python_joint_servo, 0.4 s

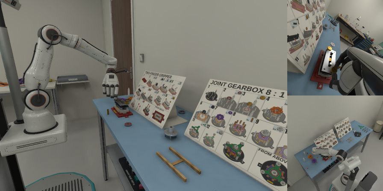R joints -18 13 106 -64 105 98, 509 11 72, -4 -3 -100, -27 -96 4, 7, tips 23 45 154, 27 82 156, 9 63 99, -14 59 88, -30 57 79. Torso joints 418. Base. Camera 232 -1001 387, 43 86 -26, 89 -45 -1
arm.servo_j([-0.310, 0.232, 1.844, -1.120, 1.833, 1.719])
arm.gripper.move(0.007)
arm.move_thumb(0.023, 0.045, 0.154)
arm.move_index(0.027, 0.082, 0.156)
arm.move_middle(0.009, 0.063, 0.099)
arm.move_ring(-0.014, 0.059, 0.088)
arm.move_little(-0.030, 0.057, 0.079)
torso.move(0.418)
base.move(0.000, 0.000, 0.000)

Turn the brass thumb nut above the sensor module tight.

arm.servo_j([-0.308, 0.236, 1.840, -1.120, 1.833, 1.717])
arm.gripper.move(0.015)
arm.move_thumb(0.026, 0.039, 0.154)
arm.move_index(0.025, 0.089, 0.156)
arm.move_little(-0.030, 0.058, 0.079)
